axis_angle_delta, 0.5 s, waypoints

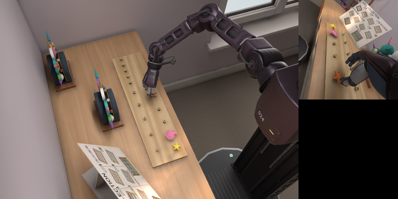R 354 -433 73, 2 3 -100, 61 79 4, 42, tips 12 12 105, 20 67 105, 5 67 106, -9 34 55, -18 33 50. Base. Camera 639 297 1215, -18 -51 -84, -94 34 0

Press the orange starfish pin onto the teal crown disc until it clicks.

position: 0.2 -0.2 -3.5; rotation: -0.62 0.25 -0.75 0.7; thumb: 0.0 0.0 0.0; index: 0.0 0.0 0.0; middle: 0.0 0.0 0.0; ring: 0.0 0.0 0.0; little: 0.0 0.0 0.0
base: 0.0 0.0 0.0
